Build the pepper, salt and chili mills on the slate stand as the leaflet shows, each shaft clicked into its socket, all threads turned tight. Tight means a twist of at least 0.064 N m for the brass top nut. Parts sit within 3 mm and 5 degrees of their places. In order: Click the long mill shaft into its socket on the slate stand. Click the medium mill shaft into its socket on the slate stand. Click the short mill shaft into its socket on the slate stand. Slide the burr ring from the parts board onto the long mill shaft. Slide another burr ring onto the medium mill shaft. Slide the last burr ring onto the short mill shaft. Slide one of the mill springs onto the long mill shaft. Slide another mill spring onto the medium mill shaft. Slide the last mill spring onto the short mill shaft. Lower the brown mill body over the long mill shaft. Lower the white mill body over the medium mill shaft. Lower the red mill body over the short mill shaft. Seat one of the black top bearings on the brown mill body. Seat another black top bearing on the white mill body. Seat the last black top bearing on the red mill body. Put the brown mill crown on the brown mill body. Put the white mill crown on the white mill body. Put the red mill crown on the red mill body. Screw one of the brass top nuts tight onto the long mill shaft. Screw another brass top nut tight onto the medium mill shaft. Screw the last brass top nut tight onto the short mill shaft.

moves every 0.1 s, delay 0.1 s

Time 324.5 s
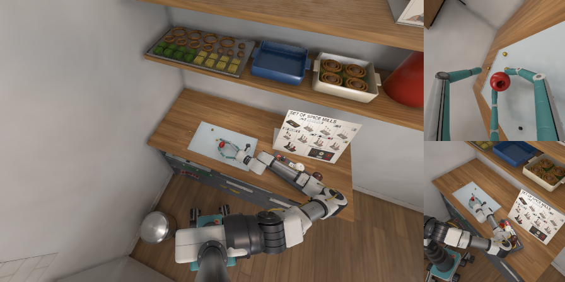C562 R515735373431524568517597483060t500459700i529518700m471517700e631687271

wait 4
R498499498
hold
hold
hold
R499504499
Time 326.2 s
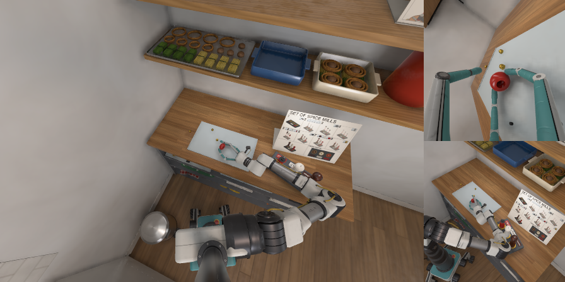C562 R516740372431524568517597483060t500459700i529518700m471517700e630690270

R505500493
R505500494
R504501494
hold
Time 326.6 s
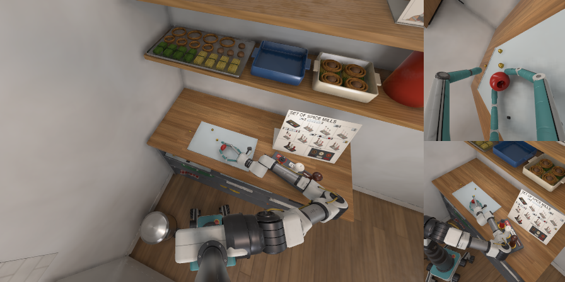C561 R518740370431524568517597483060t500459700i529517700m471517700e631689268

hold
hold
R500500499
hold
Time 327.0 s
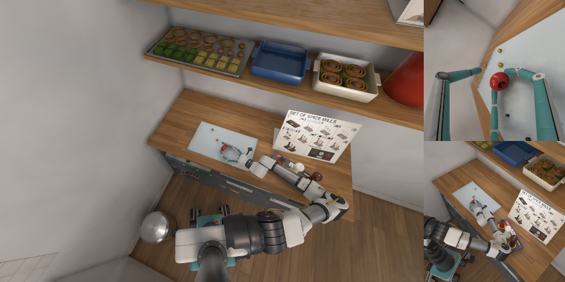C562 R518740370430524568517597484059t500459700i529516700m471517700e632688267

hold
hold
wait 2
R501500497
R503500496
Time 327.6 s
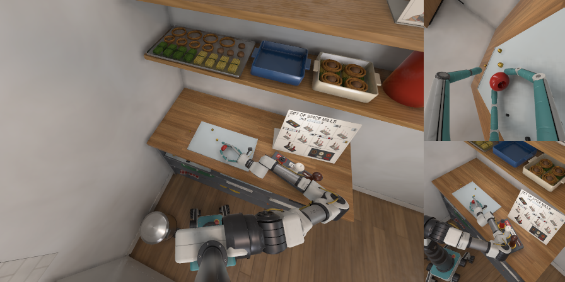C561 R519740370430524568517597484059t500459700i529516700m471517700e632688267

R504500494
R504500494
R504500494
R504500494
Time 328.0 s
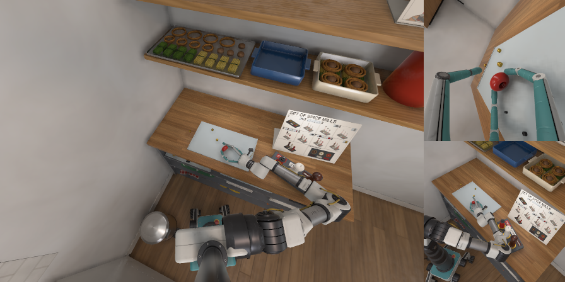C561 R520740368431524568517597483059t500459700i529516700m471517700e633687265

hold
hold
hold
R499500499
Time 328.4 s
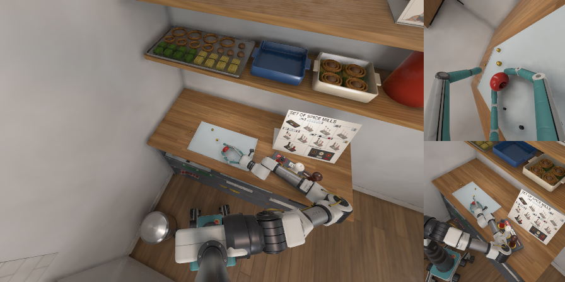C561 R521741367431524568517597483059t500459700i529516700m471516700e633687264

hold
hold
R499500499499500500500i494500499m506500499
Ri500501500m500501500
Rt500499500i501501500m499501500
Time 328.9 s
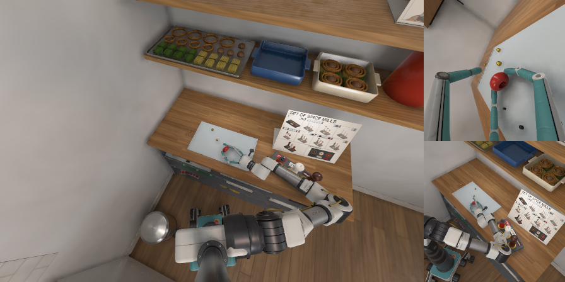C561 R521741367430524568517597483059t500459700i530515700m471516700e633687264

R499498499t500498500i501502500m499502500e501495503
R499491498501500500500t500497500i502502500m498502500e503491502
R500484498t500496500i502502500m498502500e504487501
R499477499t500492500i510506500m490506500e505484500
